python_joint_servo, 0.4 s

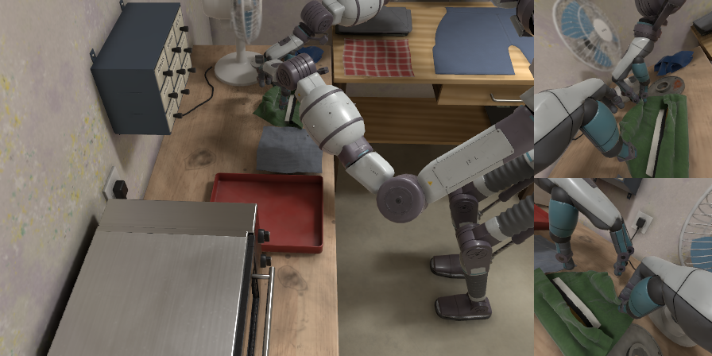R joints 75 59 -57 104 56 -44 30, 785 -269 866, 13 19 -97, 95 27 18, 0, tips 17 49 153, 26 61 154, 6 62 155. L joints 73 12 -45 92 46 -64 -6, 786 -170 900, 16 -20 -97, -53 81 -25, 88, tips 21 -4 153, 30 -112 155, 6 -111 155. Torso joints 435. Base. Camera 677 1075 1855, 8 -67 -74, -100 -7 -4
right.servo_j([1.309, 1.037, -0.988, 1.808, 0.969, -0.765, 0.529])
right.gripper.move(0.000)
right.move_thumb(0.017, 0.049, 0.153)
right.move_index(0.026, 0.061, 0.154)
right.move_middle(0.006, 0.062, 0.155)
left.servo_j([1.275, 0.202, -0.791, 1.603, 0.799, -1.110, -0.112])
left.gripper.move(0.088)
left.move_thumb(0.021, -0.004, 0.153)
left.move_index(0.030, -0.112, 0.155)
left.move_middle(0.006, -0.111, 0.155)
torso.move(0.435)
base.move(0.000, 0.000, 0.000)

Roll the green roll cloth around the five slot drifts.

right.servo_j([1.310, 1.039, -0.990, 1.801, 0.987, -0.754, 0.505])
right.move_thumb(0.024, 0.074, 0.144)
right.move_index(0.028, 0.045, 0.148)
right.move_middle(0.007, 0.053, 0.151)
left.servo_j([1.260, 0.184, -0.791, 1.662, 0.652, -1.217, 0.098])
left.gripper.move(0.089)
left.move_thumb(0.021, -0.003, 0.153)
left.move_index(0.030, -0.113, 0.155)
left.move_middle(0.006, -0.113, 0.155)
